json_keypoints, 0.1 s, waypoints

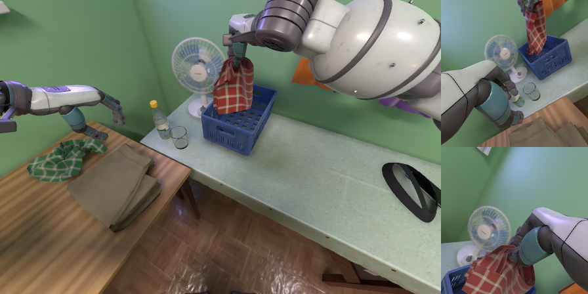R 753 -45 1162, 43 11 -89, 87 19 45, 0, tips 21 44 154, 30 64 155, 4 64 155. L 548 327 1057, 15 -8 -99, -85 49 -17, 40, tips 22 -28 153, 30 -88 154, 6 -88 155. Base. Head 0 52. Camera 212 0 1384, 62 0 -78, 0 -100 0
{"right": {"points": [700.9, -57.7, 1269.4, 744.4, -46.6, 1157.7, 761.8, -42.7, 1166.6], "thumb": [21.3, 44.2, 154.4], "index": [30.2, 63.7, 154.9], "middle": [4.0, 64.5, 155.0]}, "left": {"points": [529.5, 336.4, 1175.2, 522.1, 341.6, 1051.9, 573.4, 312.1, 1062.2], "thumb": [21.7, -27.9, 153.0], "index": [29.9, -88.4, 154.4], "middle": [5.7, -88.4, 154.6]}, "base": [0.0, 0.0, 0.000], "head": [0.001, 0.899]}

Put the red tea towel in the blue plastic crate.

{"right": {"points": [714.2, -54.7, 1270.3, 756.5, -50.7, 1157.6, 774.7, -49.2, 1166.3], "thumb": [26.1, 85.4, 136.1], "index": [28.2, 39.8, 143.2], "middle": [6.5, 51.4, 148.1]}, "left": {"points": [530.7, 336.9, 1175.4, 522.3, 341.8, 1052.1, 573.5, 311.7, 1062.1], "thumb": [21.6, -27.8, 153.0], "index": [29.9, -88.1, 154.6], "middle": [5.7, -88.3, 154.7]}, "base": [0.2, -0.1, 0.000], "head": [-0.015, 0.893]}
